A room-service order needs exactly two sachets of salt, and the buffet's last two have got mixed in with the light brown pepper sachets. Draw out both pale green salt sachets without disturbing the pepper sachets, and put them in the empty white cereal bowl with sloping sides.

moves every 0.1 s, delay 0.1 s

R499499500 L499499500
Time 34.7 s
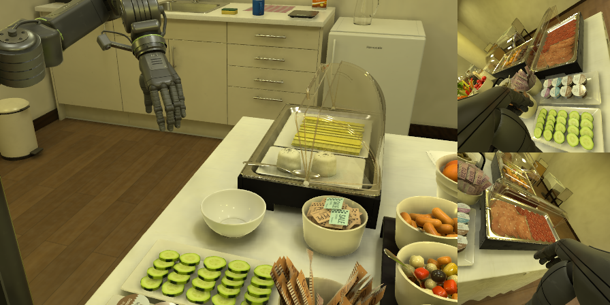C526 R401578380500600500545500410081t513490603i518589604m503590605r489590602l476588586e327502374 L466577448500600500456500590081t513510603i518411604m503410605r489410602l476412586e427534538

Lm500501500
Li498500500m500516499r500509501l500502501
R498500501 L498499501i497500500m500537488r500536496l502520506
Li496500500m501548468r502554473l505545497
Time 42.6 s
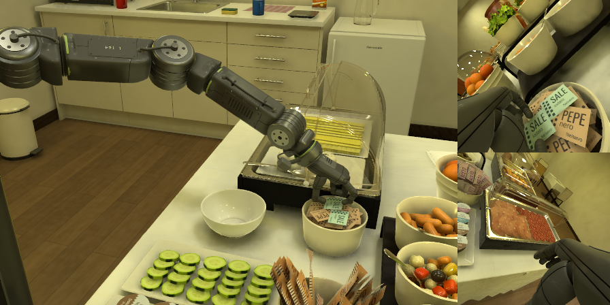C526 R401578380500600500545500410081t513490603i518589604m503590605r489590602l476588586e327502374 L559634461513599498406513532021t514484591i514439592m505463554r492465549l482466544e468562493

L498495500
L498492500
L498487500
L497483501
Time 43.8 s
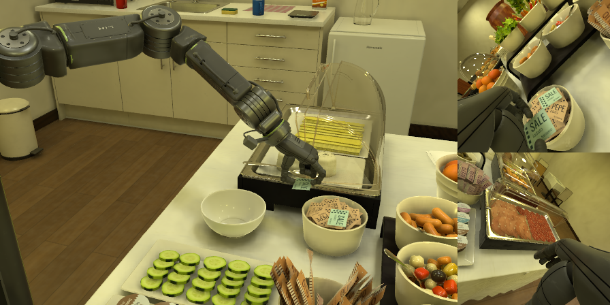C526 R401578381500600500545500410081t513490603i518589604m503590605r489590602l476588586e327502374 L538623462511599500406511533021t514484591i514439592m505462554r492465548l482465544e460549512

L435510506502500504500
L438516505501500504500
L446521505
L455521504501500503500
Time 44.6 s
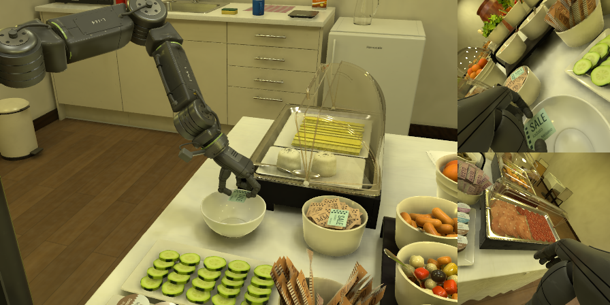C526 R401578380500600500545500410081t513490603i518589604m503590605r489590602l476588586e327502374 L506632465506600502406505533021t514484591i514439592m505462554r492465548l482465544e449545524

hold
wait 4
L499499501
L500500501
hold
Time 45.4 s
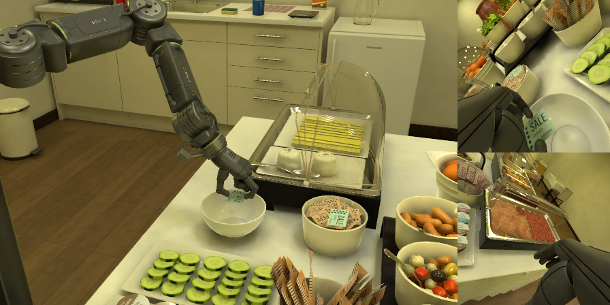C526 R401578380500600500545500410081t513490603i518589604m503590605r489590602l476588586e327502374 L505633465506600502406505533021t514484591i514439592m505462554r492465548l482465544e449545524

hold
hold
L498502500
L497507500500500501500
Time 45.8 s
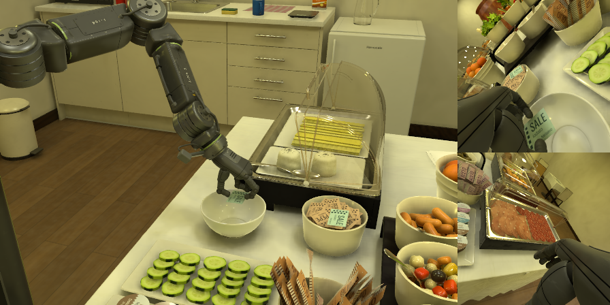C526 R401578380500600500545500410081t513490603i518589604m503590605r489590602l476588586e327502374 L505633465506600502406505533021t514484591i514439592m505462554r492465548l482465544e449545524

L496516500
L495524501500500502500
L495530500501500503500
L497531501501500503500
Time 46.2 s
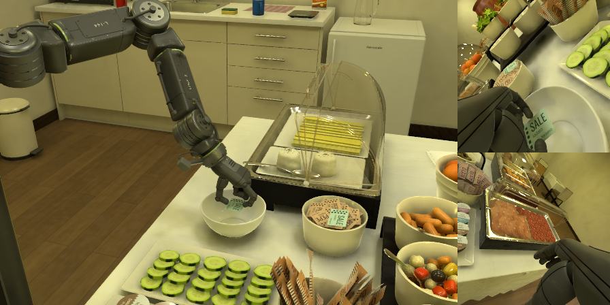C526 R401578380500600500545500410081t513490603i518589604m503590605r489590602l476588586e327502374 L504640465504600502406503533021t514484591i514439592m505462554r492465548l482465544e451547522

L498527500
L498521500500500501500
L498514500
L498510501t499497499i501504499
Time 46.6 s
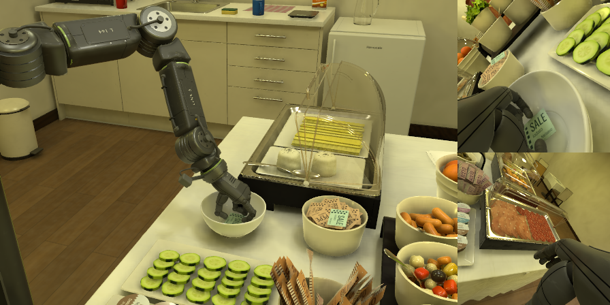C526 R401578380500600500545500410081t513490603i518589604m503590605r489590602l476588586e327502374 L504649465501600503406500533021t514484591i514439592m505462554r492465548l482465544e455551518

L499505501t499499500i500501500
Lt500501500i500499500
L499500500t500502500
Lt500503500i499497500
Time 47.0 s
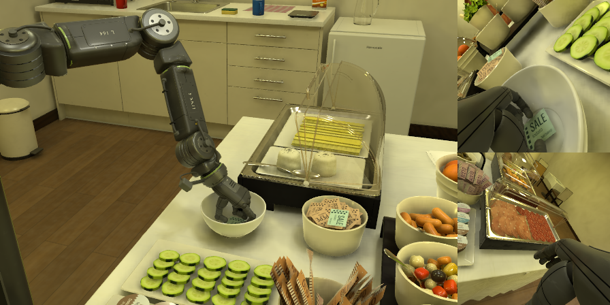C526 R401578380500600500545500410081t513490603i518589604m503590605r489590602l476588586e327502374 L504651465501600503406500533022t513485591i514439592m505462554r492465548l482465544e456552517

Lt498505500i499494500m500501503r500500502l500501502
Lt498503500m500501505r500500503l500502503
Lt499502499i500496499m500501506r500501503l501502503
Lt501500499m500500505l500502503
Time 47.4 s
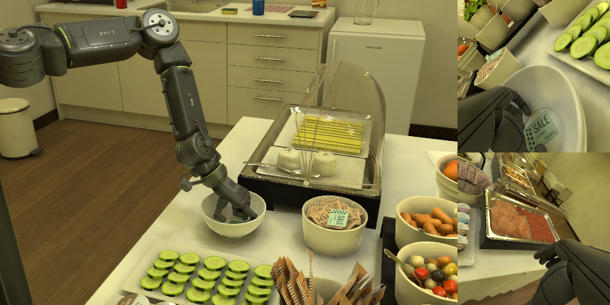C526 R401578380500600500545500410081t513490603i518589604m503590605r489590602l476588586e327502374 L504651465501600503406500533028t512489591i513433592m505463557r492465551l482467546e456552517

Lr500500502
Lt501500500m500500502r500500502
Ll500500501
Lm500500501r500500502
hold
Lr500500502l500499501
hold
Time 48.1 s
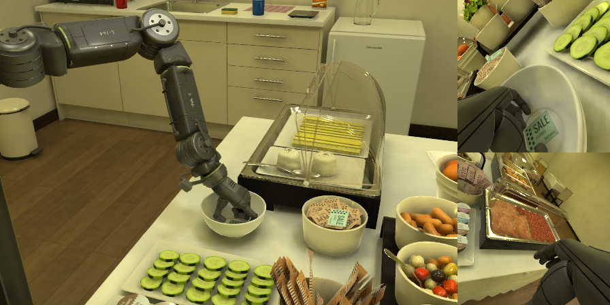C526 R401578380500600500545500410081t513490603i518589604m503590605r489590602l476588586e327502374 L504651465501600503406500533029t513489591i513432591m505463562r492466555l482468549e456552517

L499498500
L499494500
L500487500t500502500i500498500
L501476500500500499500e491493511
L501464500500500498500e487489515
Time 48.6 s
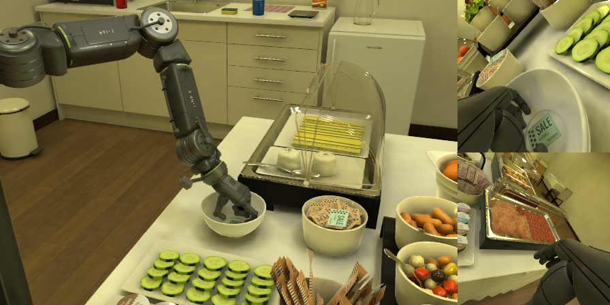C526 R401578380500600500545500410081t513490603i518589604m503590605r489590602l476588586e327502374 L504649465501600503406500533030t513490591i513431591m505463562r492466555l482467550e456551517

L503452500499500497500e483484518
L506445499499501497500e483481516
L515449496500501497500
L526458492501501497500
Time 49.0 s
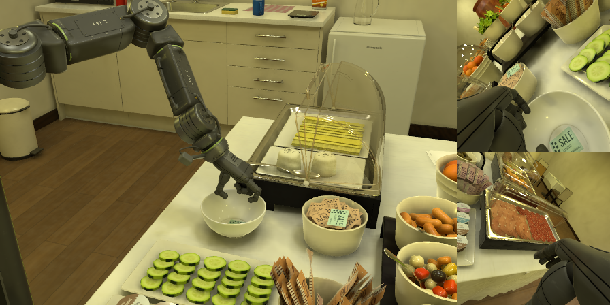C526 R401578381500600500545500410081t513490603i518589604m503590605r489590602l476588586e327502374 L506632465504600503406503533031t513491591i513430591m505463562r492466555l482467550e450546523

L540473487502501497500
L551485484504501497500
L558493481505501497500
L560497481506501496500
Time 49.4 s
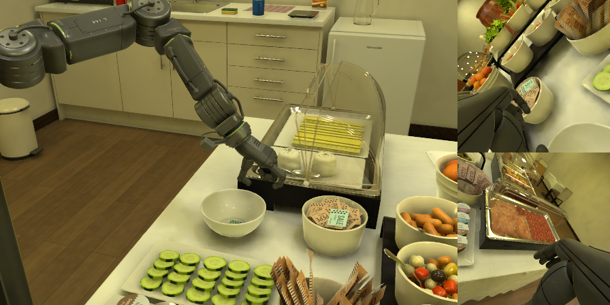C526 R401578380500600500545500410081t513490603i518589604m503590605r489590602l476588586e327502374 L521623460507600506406505534031t513491591i513430591m505463562r492466555l482467550e453544520

L560499481505501496500
L559501482505501496500
L553502484504501496500
L545503486503500496500
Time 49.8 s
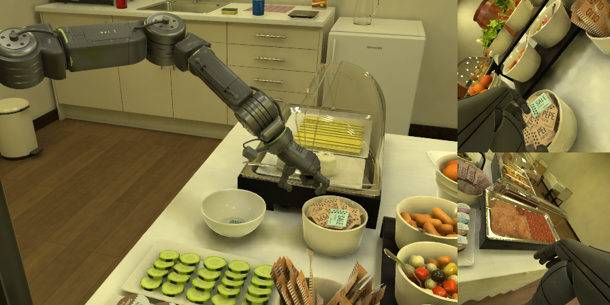C526 R401578380500600500545500410081t513490603i518589604m503590605r489590602l476588586e327502374 L543623454510599512407505536031t513491591i513430591m505463562r492466555l482467550e463552506

L533502490502500497500
L521501494
L510500497
L503499499
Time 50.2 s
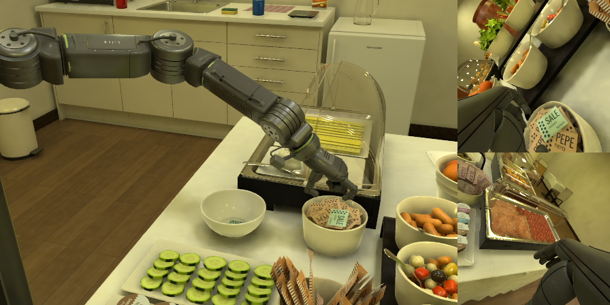C526 R401578380500600500545500410081t513490603i518589604m503590605r489590602l476588586e327502374 L554625451512598514407506537031t513491591i513430591m505463562r492466555l482467550e467559495

hold
hold
hold
L500501499
L502504497
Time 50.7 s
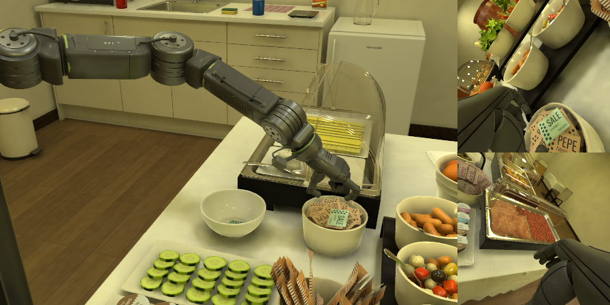C526 R401578380500600500545500410081t513490603i518589604m503590605r489590602l476588586e327502374 L555625450513598514407507537031t513491591i513430591m505463562r492466555l482467550e468560493

L505509495
L506513493
L506517494
L505518496
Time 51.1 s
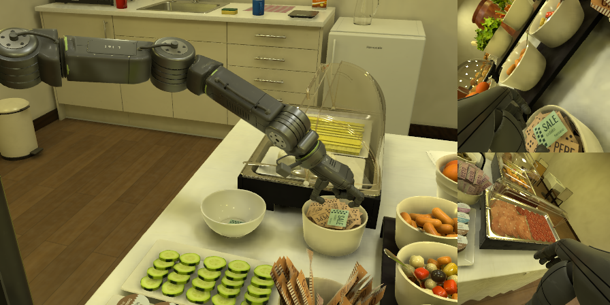C526 R401578380500600500545500410081t513490603i518589604m503590605r489590602l476588586e327502374 L557628449513598514407507537031t513491591i513430591m505463562r492466555l482467550e469562489

L503515499
L501511501
L499507502
L499505502
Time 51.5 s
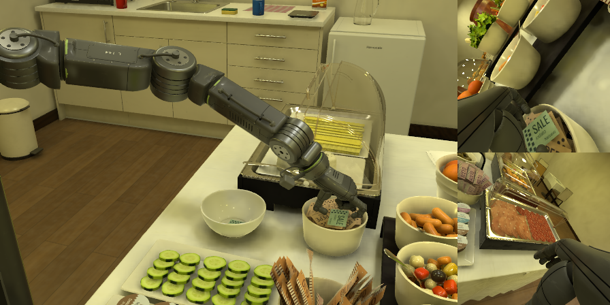C526 R401578380500600500545500410081t513490603i518589604m503590605r489590602l476588586e327502374 L559634448513598514407507537031t513491591i513430591m505463562r492466555l482467550e469566484

hold
hold
hold
Lt500497500i500503501
Lt500495500i500505501
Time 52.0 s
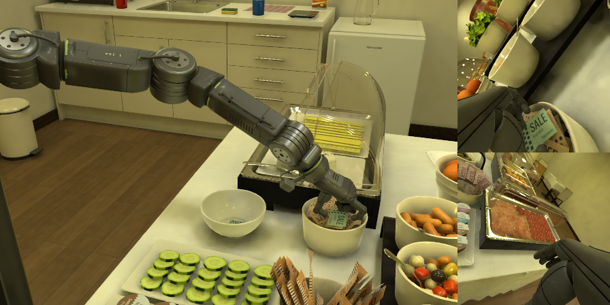C526 R401578380500600500545500410081t513490603i518589604m503590605r489590602l476588586e327502374 L559635448513598514407507537031t513491591i513430591m505463562r492466555l482467550e469567484

Li500505500
Lt500495500i500505500
Li501505500
Lt501497500i501505500
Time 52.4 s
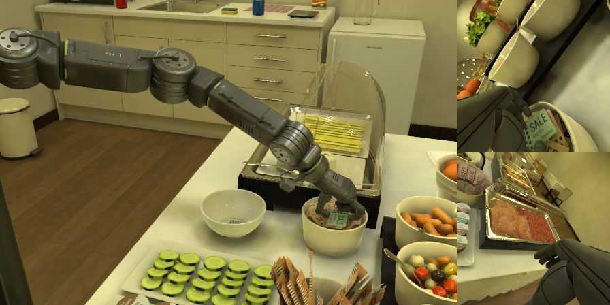C526 R401578380500600500545500410081t513490603i518589604m503590605r489590602l476588586e327502374 L559635448513598514407507537023t513485591i513436592m505463562r492466555l482467550e469567484

Li501505500
Lt500503499i500501499
Lt499499499i500503499m500500499r500500499
Lt499497499i500504498m500500497r500500497l501500498
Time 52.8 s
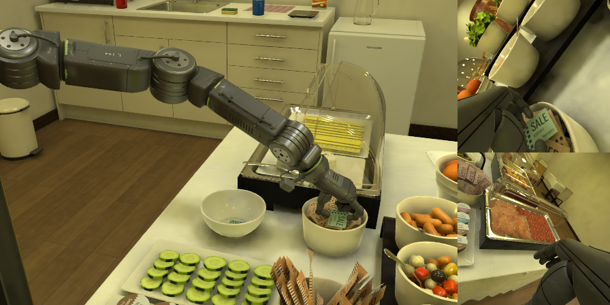C526 R401578380500600500545500410081t513490603i518589604m503590605r489590602l476588586e327502374 L559635448513598514407507537022t514485591i514440592m505463562r492466555l482467550e469567484

Lt500496499
Li501505498m500500497
Lm500500497r500500498l500500498
Lr500500498
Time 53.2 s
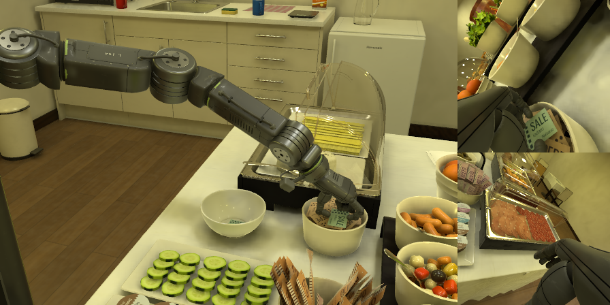C526 R401578380500600500545500410081t513490603i518589604m503590605r489590602l476588586e327502374 L559635448513598514407507537021t514485591i514439591m505463559r492466553l483467548e469567484

Lm500500497r500500498l500500498
hold
Lm500500498r499500498l500499498
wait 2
Li501506499m500499499r500499499l500499499
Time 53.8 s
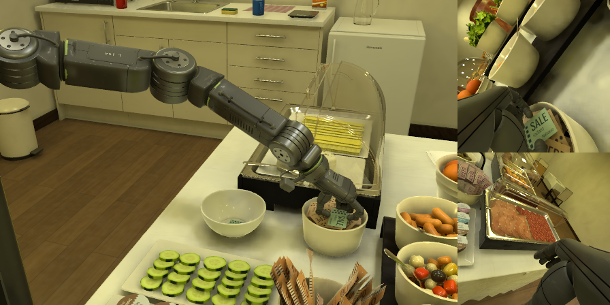C526 R401578380500600500545500410081t513490603i518589604m503590605r489590602l476588586e327502374 L559635448513598514407507537021t514484591i514439591m505463555r491466549l482466545e469567484

L497498500
hold
hold
hold
